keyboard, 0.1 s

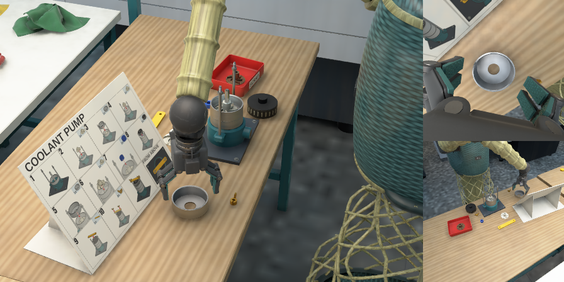R -49 1072 1194, -1 100 1, 98 1 20, 112. Camera 1131, 0 61 79, 100 0 0

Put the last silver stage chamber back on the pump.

> f9
